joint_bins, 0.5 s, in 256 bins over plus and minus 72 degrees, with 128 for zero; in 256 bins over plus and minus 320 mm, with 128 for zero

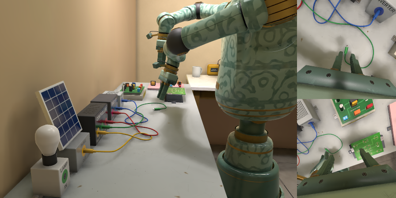R joints 121 69 -125 127 -119 88 -138, 385 -312 205, 8 -1 -100, -19 -98 0, 80. L joints 74 -23 -104 67 88 -106 151, 378 -165 67, 32 12 -94, 35 -93 0, 24. Torso joints 362. Base. Camera 337 984 358, 8 -96 -26, -100 -9 1

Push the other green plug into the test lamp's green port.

128 128 128 128 128 128 128 185 127 128 127 126 126 130 126 55 128 128 128 128
